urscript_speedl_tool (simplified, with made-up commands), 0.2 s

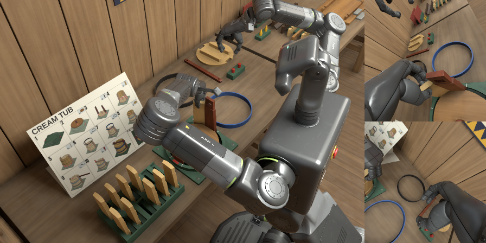R 152 844 1128, 0 100 0, -92 0 38, 40, tips 15 20 124, 24 74 126, 6 74 125, -10 40 66, -22 39 59. L 28 969 964, 0 100 4, -29 4 -96, 10, tips 15 -34 124, 24 -59 124, 6 -58 125, -10 -43 56, -22 -42 51. Base. Camera 1146, -3 74 67, 100 4 0

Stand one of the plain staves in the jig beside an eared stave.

right: speedl(in_tool([0.000, 0.000, 0.000, 0.00, 0.00, 0.00]), a=5)
right: rq_move(150)
right: set_thumb([0.000, 0.000, 0.000])
right: set_index([0.000, 0.000, 0.000])
right: set_middle([0.000, 0.000, 0.000])
right: set_ring([0.000, 0.000, 0.000])
right: set_little([0.000, 0.000, 0.000])
left: speedl(in_tool([0.000, 0.007, 0.046, -0.05, 0.01, -0.04]), a=5)
left: rq_move(255)
left: set_thumb([0.000, 0.008, 0.003])
left: set_index([0.002, -0.005, 0.001])
left: set_middle([0.000, 0.000, 0.000])
left: set_ring([0.000, 0.000, 0.000])
left: set_little([0.000, 0.000, 0.000])
set_base([0.000, 0.000, 0.00])
